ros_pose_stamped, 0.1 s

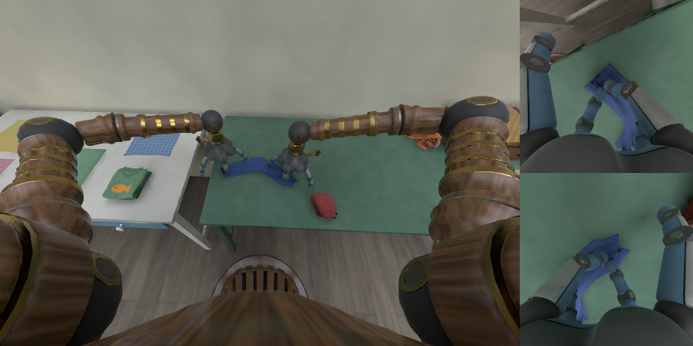R 565 -138 837, 0 0 -100, -85 53 0, 0, tips 0 -10 180, 116 0 177, 0 10 181, -116 0 177. L 619 179 837, 0 0 -100, 94 35 0, 0, tips 0 7 180, 116 0 177, 0 -12 179, -115 0 177. Base. Head 0 56. Camera 108 1 1546, 55 0 -83, 1 -100 0
right_pose: {position: {x: 0.5649, y: -0.1381, z: 0.8367}, orientation: {x: 0.483, y: -0.876, z: 0.002, w: 0.000}}
right_gripper: {position: 0.0000}
right_thumb: {thumb_x: 0.0000, thumb_y: -0.0095, thumb_z: 0.1803}
right_index: {index_x: 0.1157, index_y: 0.0000, index_z: 0.1769}
right_middle: {middle_x: 0.0000, middle_y: 0.0098, middle_z: 0.1806}
right_ring: {ring_x: -0.1157, ring_y: 0.0001, ring_z: 0.1770}
left_pose: {position: {x: 0.6193, y: 0.1789, z: 0.8373}, orientation: {x: 0.570, y: 0.822, z: -0.001, w: 0.001}}
left_gripper: {position: 0.0000}
left_thumb: {thumb_x: 0.0000, thumb_y: 0.0074, thumb_z: 0.1798}
left_index: {index_x: 0.1159, index_y: -0.0001, index_z: 0.1770}
left_middle: {middle_x: -0.0002, middle_y: -0.0118, middle_z: 0.1794}
left_ring: {ring_x: -0.1155, ring_y: 0.0001, ring_z: 0.1772}
base: {forward: 0.0000, left: 0.0000, turn_left: 0.000}
head: {pan: 0.005, tilt: 0.979}

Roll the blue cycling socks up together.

right_pose: {position: {x: 0.5590, y: -0.1376, z: 0.8289}, orientation: {x: 0.483, y: -0.876, z: 0.002, w: 0.000}}
right_thumb: {thumb_x: 0.0000, thumb_y: 0.0039, thumb_z: 0.1728}
right_index: {index_x: 0.1154, index_y: 0.0000, index_z: 0.1771}
right_middle: {middle_x: 0.0000, middle_y: -0.0085, middle_z: 0.1700}
right_ring: {ring_x: -0.1157, ring_y: 0.0001, ring_z: 0.1769}
left_pose: {position: {x: 0.6133, y: 0.1798, z: 0.8282}, orientation: {x: 0.570, y: 0.821, z: -0.001, w: 0.001}}
left_gripper: {position: 0.0005}
left_thumb: {thumb_x: 0.0000, thumb_y: -0.0045, thumb_z: 0.1728}
left_index: {index_x: 0.1162, index_y: -0.0001, index_z: 0.1770}
left_middle: {middle_x: -0.0002, middle_y: 0.0038, middle_z: 0.1702}
left_ring: {ring_x: -0.1161, ring_y: 0.0000, ring_z: 0.1765}
base: {forward: 0.0000, left: -0.0001, turn_left: 0.000}
